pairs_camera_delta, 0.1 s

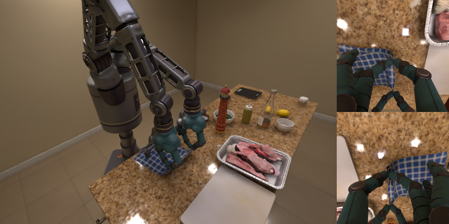R -3 264 835, 7 84 53, -70 -34 62, 0, tips 0 -29 231, 37 124 232, 0 -3 231, -37 125 232. L 132 188 928, 7 84 54, 70 35 -62, 0, tips 0 17 232, 37 -125 232, 0 -10 235, -37 -124 232. Camera 1679, -6 -84 -53

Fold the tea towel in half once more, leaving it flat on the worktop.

R: position x=+20 y=+27 z=-7 rotation rx=-2.2 ry=+1.1 rz=-1.5 thumb thumb_x=+0 thumb_y=+14 thumb_z=-5 index index_x=+0 index_y=+0 index_z=+0 middle middle_x=+0 middle_y=-17 middle_z=-10 ring ring_x=+0 ring_y=+0 ring_z=+0 | L: position x=+21 y=+28 z=-7 rotation rx=-2.6 ry=+1.3 rz=-1.7 thumb thumb_x=+0 thumb_y=-18 thumb_z=-8 index index_x=+0 index_y=+0 index_z=+0 middle middle_x=+0 middle_y=+28 middle_z=-14 ring ring_x=+0 ring_y=-1 ring_z=+0
